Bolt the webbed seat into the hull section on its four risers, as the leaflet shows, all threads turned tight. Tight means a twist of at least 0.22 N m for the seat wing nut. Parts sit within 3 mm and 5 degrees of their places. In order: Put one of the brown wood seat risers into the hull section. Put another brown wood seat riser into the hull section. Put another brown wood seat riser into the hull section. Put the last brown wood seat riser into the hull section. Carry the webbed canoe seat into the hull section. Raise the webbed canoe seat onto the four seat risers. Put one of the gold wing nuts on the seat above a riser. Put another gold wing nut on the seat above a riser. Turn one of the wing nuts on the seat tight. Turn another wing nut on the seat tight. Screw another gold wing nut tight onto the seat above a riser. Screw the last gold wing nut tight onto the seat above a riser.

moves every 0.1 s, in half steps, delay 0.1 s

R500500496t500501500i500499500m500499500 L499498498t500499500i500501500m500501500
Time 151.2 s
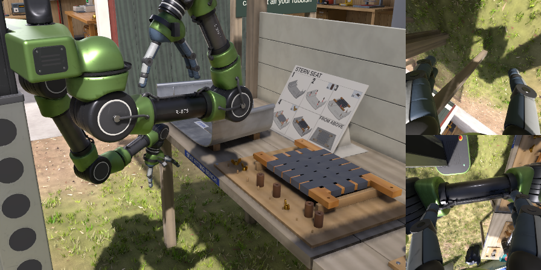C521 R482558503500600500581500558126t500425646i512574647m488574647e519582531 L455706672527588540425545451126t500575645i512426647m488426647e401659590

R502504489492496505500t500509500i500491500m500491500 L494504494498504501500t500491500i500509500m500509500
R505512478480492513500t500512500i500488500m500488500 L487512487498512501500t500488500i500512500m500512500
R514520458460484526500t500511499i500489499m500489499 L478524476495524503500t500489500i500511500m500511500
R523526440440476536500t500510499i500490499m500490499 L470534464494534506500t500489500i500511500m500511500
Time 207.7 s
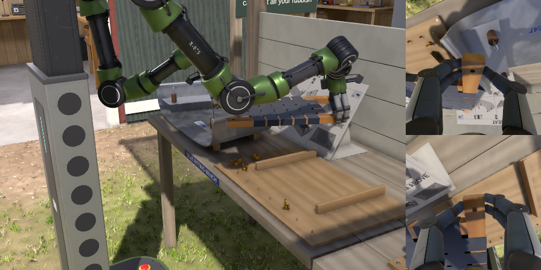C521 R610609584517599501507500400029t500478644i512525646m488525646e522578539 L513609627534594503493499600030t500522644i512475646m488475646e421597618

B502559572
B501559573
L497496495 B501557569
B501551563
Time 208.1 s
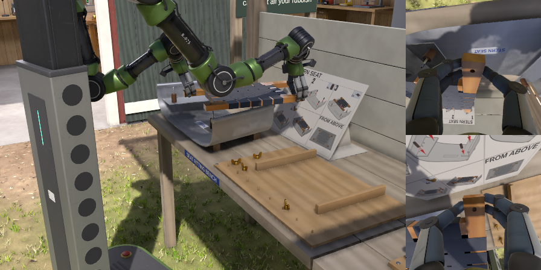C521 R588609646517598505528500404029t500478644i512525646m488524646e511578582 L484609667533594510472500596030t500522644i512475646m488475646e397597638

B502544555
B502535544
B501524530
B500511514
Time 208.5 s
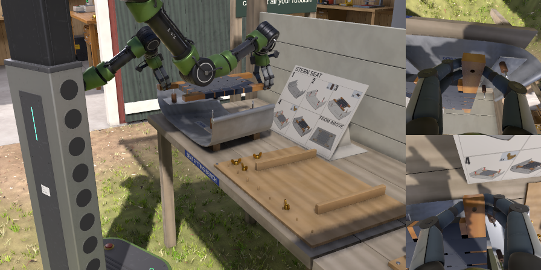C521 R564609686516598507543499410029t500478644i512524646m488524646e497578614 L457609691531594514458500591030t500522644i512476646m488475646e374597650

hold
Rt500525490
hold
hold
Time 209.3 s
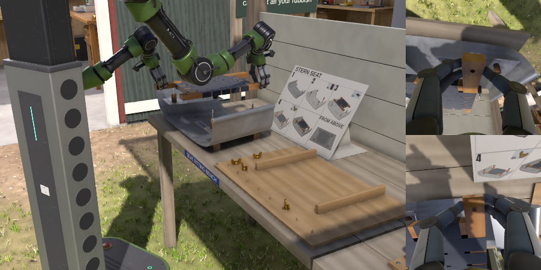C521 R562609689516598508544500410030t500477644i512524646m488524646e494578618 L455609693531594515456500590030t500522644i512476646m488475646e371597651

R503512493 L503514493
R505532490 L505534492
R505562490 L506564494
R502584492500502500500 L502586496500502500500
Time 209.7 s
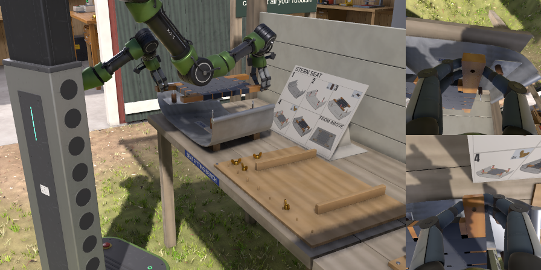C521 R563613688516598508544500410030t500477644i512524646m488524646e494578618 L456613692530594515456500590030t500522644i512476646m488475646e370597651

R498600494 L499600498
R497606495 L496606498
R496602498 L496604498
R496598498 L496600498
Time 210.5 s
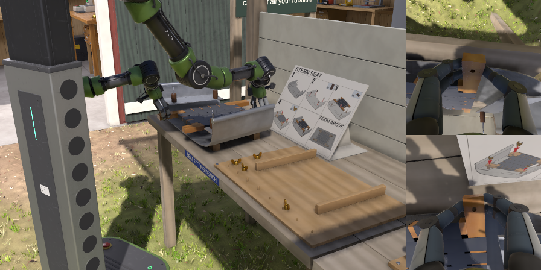C521 R564645687515599507543500410030t500477644i512524646m488524646e492580616 L457644692530594515457500590030t500522644i512476646m488476646e363597650

R496520500 L496524498
hold
R497498499
hold
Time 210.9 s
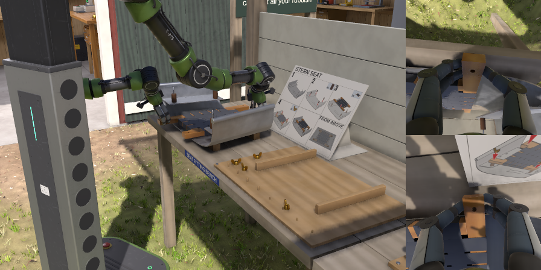C521 R563649687516598507543500410030t500477644i512524646m488524646e493580616 L457649691531594515457500590030t500522644i512476646m488476646e362597650

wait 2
R497496499 L497500499
R497502499 L497504499
R497506499 L497508499
R497510499 L497510499
R497510499 L497512499
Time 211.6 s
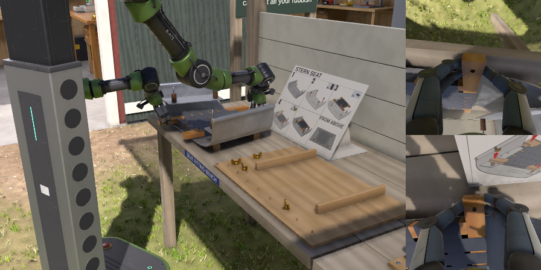C521 R564650687516598507543500410030t500477644i512524646m488524646e493580616 L457650691531594515457500590030t500522644i512476646m488476646e362597650

R497506499
L497504499
R497494499 L497494499
hold
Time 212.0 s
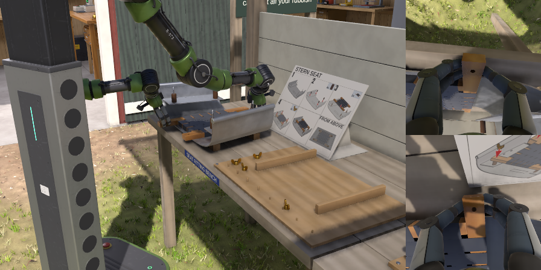C521 R564651687516598508543500410029t500477644i512524646m488524646e493579617 L457651691531594515457500590030t500522644i512476646m488476646e362597650

hold
hold
hold
hold
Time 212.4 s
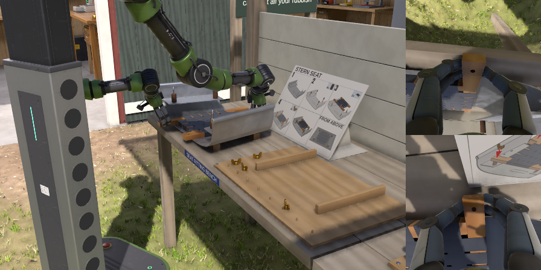C521 R564651687516599507543500410030t500477644i512524646m488524646e493579617 L457651691531594515457500590030t500522644i512476646m488476646e362597650

R497498499t500515496i500484495m500487496 L497498499t500485495i500513496m500514495
Rt500501500i500498500m500499500 Lt500499500i500501500m500502500
Rt500499500i500501500m500501500 Lt500501500i500499500m500499500
Rt500498500i500503500m500503500 Lt500502500i500498500m500497500
Rt500497500i500504500m500503500 Lt500503500i500497500m500497500
Rt500493500i500507500m500507500 Lt500507500i500493500m500493500
Rt500493500 Lt500508500i500494500m500495500
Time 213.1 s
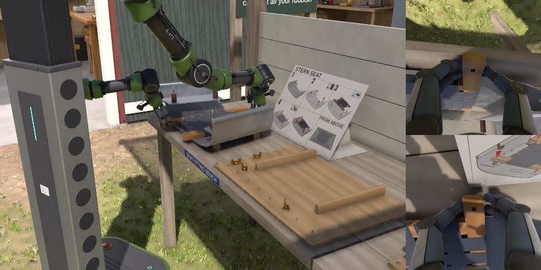C521 R563651687516598508543500410036t500474645i512527646m488527646e494579617 L457651691531594515457500590036t500526645i512473646m488473646e362597650

hold
Rt500497500
Lm500499500
R497492499 L498494501
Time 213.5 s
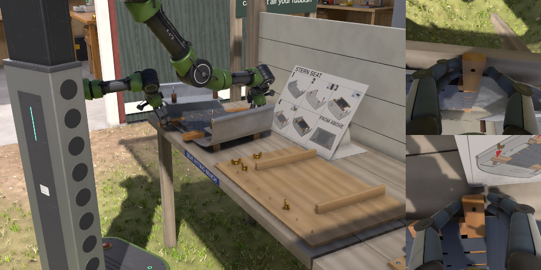C521 R564651687516598507543500410049t500467645i512532646m488533646e494579617 L457651691531594515457500590049t500534645i512467646m488468646e362597650

R497480499 L498484501
R497464499 L499466498
R499448498 L499450498
R499430498 L497432499
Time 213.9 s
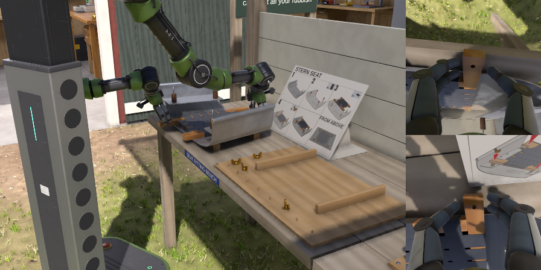C521 R563648687516598508543500410049t500466645i512533646m488533646e493580616 L457648692531594515457500590049t500534645i512467646m488468646e362597650

R499412498 L497414499
R497398499 L497398499
R497388499 L497388499
R497382499 L497384499
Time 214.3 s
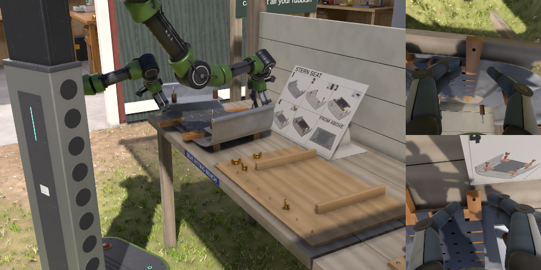C521 R564633687516598508543500410049t500466645i512533646m488533646e492581616 L457634692531594515457500590049t500534645i512467646m488467646e363597650

R497384499 L499384498
R497392499 L499392498
R497404499 L499406498
R497420499 L497424499
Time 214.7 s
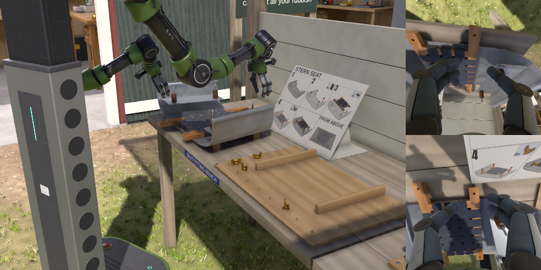C521 R563615687516598508543500410049t500466645i512533646m488533646e493579617 L457615691531594515457500590049t500534645i512467646m488467646e369597651

R497438499 L497442499
R497458499 L497458499
hold
R497488499
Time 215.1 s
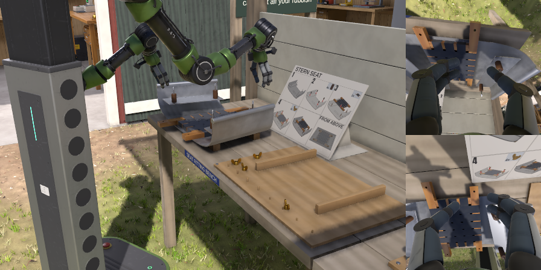C521 R563605687516598508543500410049t500466645i512533646m488533646e496578618 L457606691531594515457500590049t500534645i512467646m488467646e373596652

hold
hold
R497498499
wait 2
B500501498
B500503492
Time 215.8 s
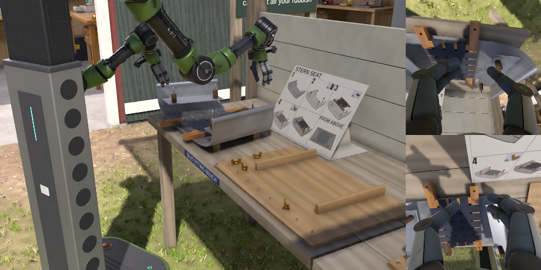C521 R563605687516598508543500410049t500466645i512533646m488533646e496577618 L457605691531594515457500590049t500534645i512467646m488467646e374596652

B500507483
B500511473
L496498500 B501515463
B501518454
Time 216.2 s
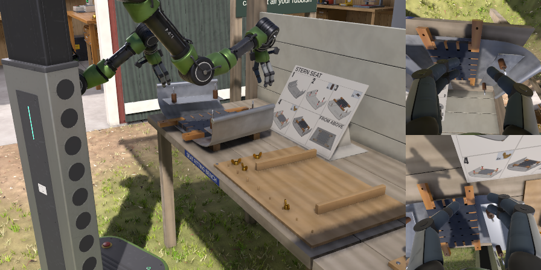C521 R565605680516599507539500408049t500466645i512533646m488533646e494577615 L459605690531594514461500592049t500534645i512467646m488467646e374596654

B501521447
B501524440
B501526433
B502528428
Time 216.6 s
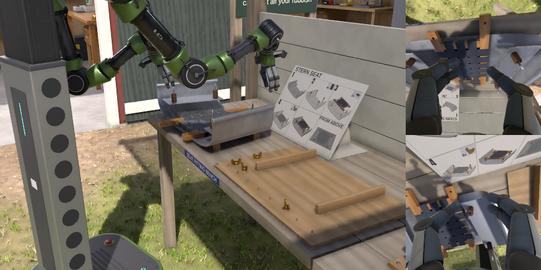C521 R569605658517599504524500403049t500466645i512533646m488533646e489577605 L465605684533594508476500597049t500534645i512467646m488467646e376596662

B502530424
B502531421
B502532420
B503532420
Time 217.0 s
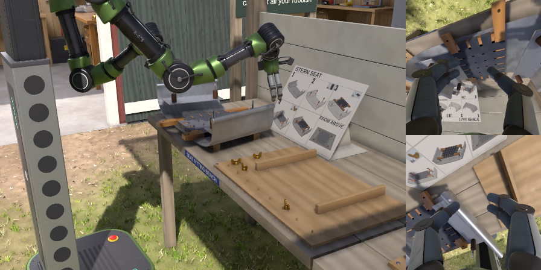C521 R568605625517599500501500400049t500466645i512533646m488533646e478577591 L473605674534594501499500600049t500534645i512467646m488467646e381596673

B502532420
B502530422
B502529425
B502528429
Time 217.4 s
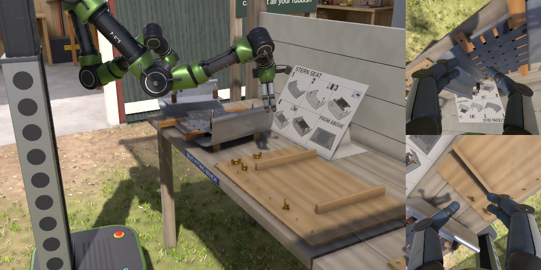C521 R558605592517599496477500403049t500466645i512533646m488533646e463577581 L478605662533594493523500597049t500534645i512467646m488467646e389596683

B501526435
B501523442
B501520449
B501517457
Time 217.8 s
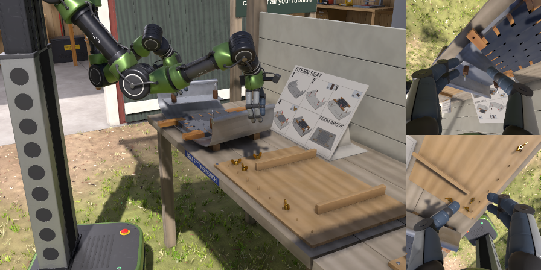C521 R545605567516598493458500409049t500466645i512533646m488533646e449577575 L480605651531594486542500591049t500534645i512467646m488467646e397596689

B501513466
B500510475
B500506485
hold
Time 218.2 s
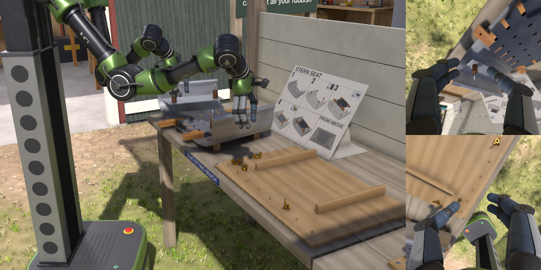C521 R536605554515598491449500414049t500466645i512533646m488533646e441577572 L481605646529594483551500586049t500534645i512467646m488467646e402596692

hold
hold
hold
hold
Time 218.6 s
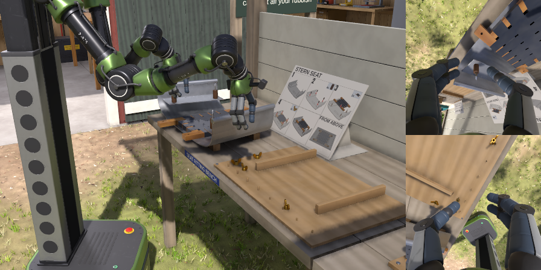C521 R535605553515599491448500415049t500466645i512533646m488533646e441577572 L481605645529594483552500585049t500534645i512467646m488467646e402596693

hold
R491498515501484502500t500499500i500501500m500501500 L510498520499486491500t500501500i500499500m500499500
R483498530502468503500 L523500540496472483500
R471498552502444503500 L543500567493450471500
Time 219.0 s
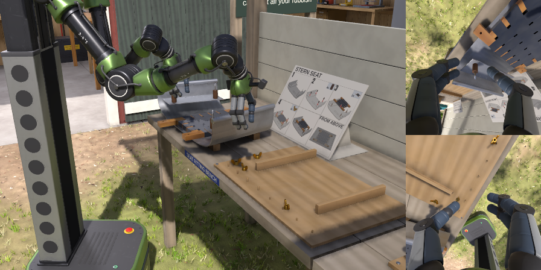C521 R534605554515599492452500413050t500466645i512533646m488533646e441577572 L482605646532593484549499587050t500534645i512467646m488467646e402596693

R461498570500428500500i500501500 L561500592488434463500
R448498593495422482500 L571502607479424459500
R438498608491426460500 L574502612468422461500
R433500614484430446500 L568500606457424466500
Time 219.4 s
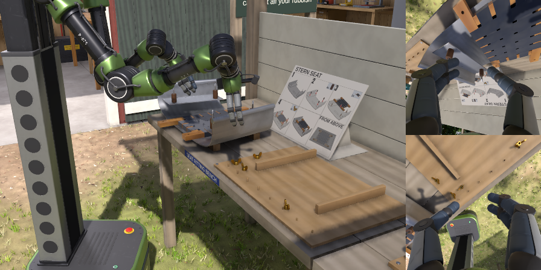C521 R528605566521598497489500401051t500465645i512534646m488533646e439579575 L492605661554584492514500599051t500535645i512466646m488467646e400597696

R432500610475432442500 L561500596449428468500
R440500603464432447500 L553500583440432472500
R445502592457434451500 L546504572434434475500
R453504582449434457500 L540506562429438479500
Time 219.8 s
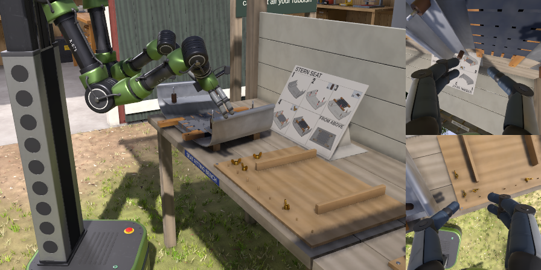C521 R519605584552586498525482405051t500465645i512534646m488533646e420591585 L503605676571571494476531592051t500535645i512466646m488467646e399597699

R458508572445436462500 L534508554427438482500
R463508564440436465500 L530508547428440487500
R464510556437436469500 L528508544426438492500
R468512551436434474500 L526510540427438494500
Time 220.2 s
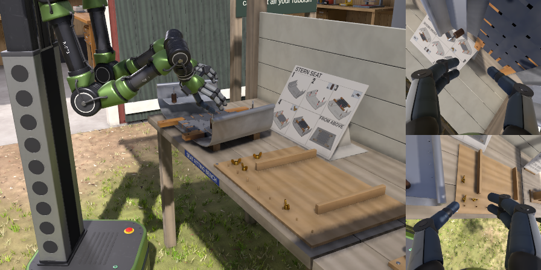C521 R512606596571570495548447431051t500465645i512534646m488533646e405595591 L509606685579561494454567559051t500535645i512466646m488467646e398597701

R472514546435434480500 L525510539428436499500
R476514544434434485500 L526512538428436503500
R475514542431436489500 L526512538430436509500
R476514541430436495500 L526514538430436514500
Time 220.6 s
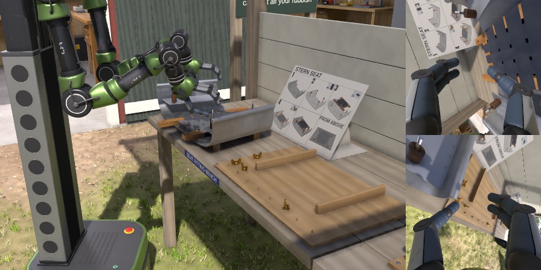C521 R508608603580560499558422477051t500465645i512534646m488533646e396597593 L514608692581558499442581507051t500535645i512466646m488467646e400597702

R475516539431436499500 L528516539434434519500
R476518541432434505500 L530518540436434526500
R476522541433434510500 L532522543439434532500
R476524544433436514500 L536526546443434537500
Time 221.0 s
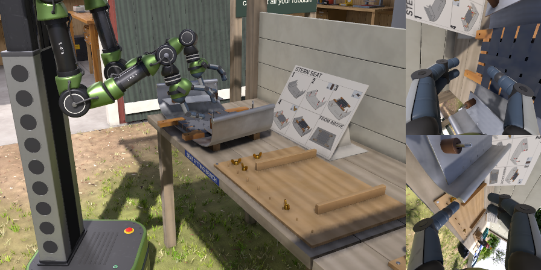C521 R504611610579561506556423530051t500465645i512534646m488533646e393597594 L519612699573568504441567455051t500535645i512466646m488467646e407596703

R474526545433436517500 L537530550446432542500
R473528551433436521500 L542532554450434548500
R472532556435434525500 L546536561455434552500
R467536564440432529500 L553542568462438560500
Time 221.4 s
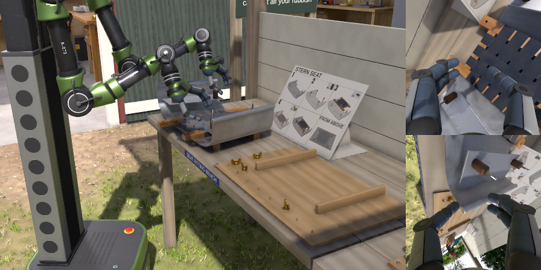C521 R500616618570571508543449575051t500465645i512534646m488533646e393597596 L525617707552585505453534418051t500535645i512466646m488467646e421593707

R464542570443432534500 L556546573467440564500
R459548581449432539500 L558546577473438558500
R454554588453430542500 L555546574480434543500
R454554591462430541500 L549544569486426523500
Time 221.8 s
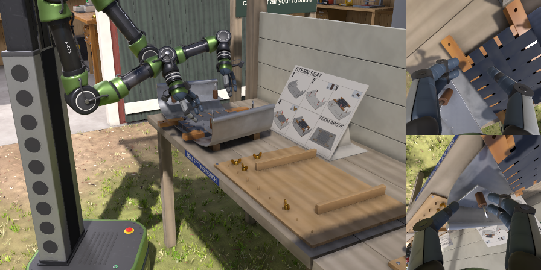C521 R494624631551586507514484598051t500465645i512534646m488533646e397596599 L535626719519598500480504402051t500535645i512466646m488467646e441582715

R453554587472430537500 L541542561494422506500
R458546572482434523500 L533536552500426496500
R466536555492440510500 L527532542504434491500
R474526538500450500500 L520524532504448491500
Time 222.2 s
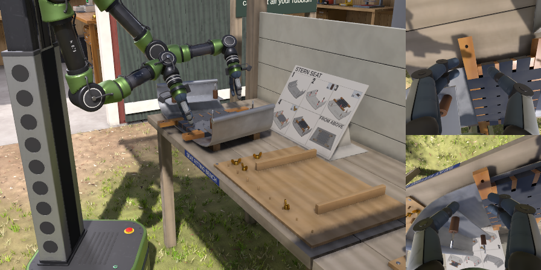C521 R487633645532595507477500597051t500465645i512534646m488533646e399596603 L542633730513599502523500403051t500535645i512466646m488467646e448577720

R483518525502462496500 L517518523503462493500
R490510514 L511510514502478496500
R494504506
R497500502502496499500
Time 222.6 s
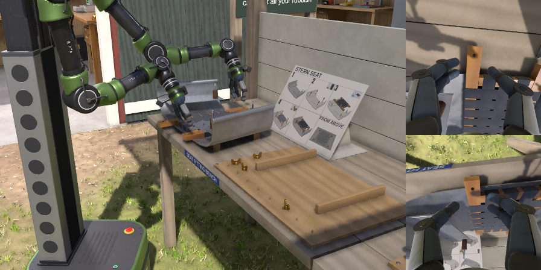C521 R484636649530594514458500591051t500465645i512534646m488533646e395596601 L545636734515599507542500409051t500535645i512466646m488467646e446578720

hold
hold
hold
hold
hold
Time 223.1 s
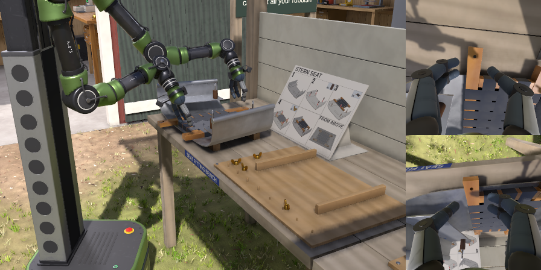C521 R484636650531594515457500590051t500465645i512534646m488533646e395597600 L545636734515599507543500410051t500535645i512466646m488467646e446578720

R500500496 L498496497
R498500494 L498496494
hold
L497498495
hold
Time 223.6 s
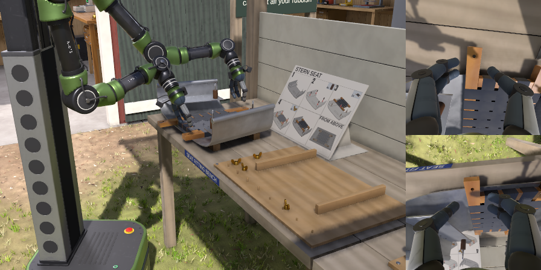C521 R484636649531594515457500590051t500465645i512534646m488533646e395597600 L545636734515599507543500410051t500535645i512466646m488467646e446578720

hold
hold
R499512498 L499510498501498497500
R500526496 L498524497
R500546496 L498544497
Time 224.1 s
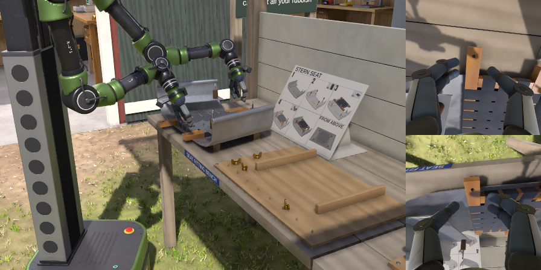C521 R484637649531594515457500590051t500465645i512534646m488533646e395597600 L545637734516598507543500410051t500535645i512466646m488467646e446578720

R500556496 L498554497
R498558497 L498556497
R498552497 L498550497
R496542498 L497538499
